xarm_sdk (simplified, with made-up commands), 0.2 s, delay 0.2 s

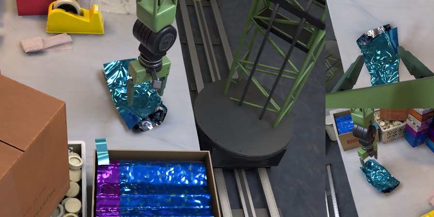R 713 -71 844, 0 0 -100, 94 -35 1, 92. Base. Camera 1455 486 1821, -56 -37 -74, -65 75 13
arm.set_servo_cartesian([712.9, -70.6, 843.5, 179.7, 0.1, 69.7])
arm.set_gripper_position(752)
base.move(0.0, 0.0, 0.0)

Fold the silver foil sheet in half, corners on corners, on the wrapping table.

arm.set_servo_cartesian([721.1, -50.0, 800.2, 179.7, 0.0, 70.4])
base.move(-0.1, 0.0, 0.0)
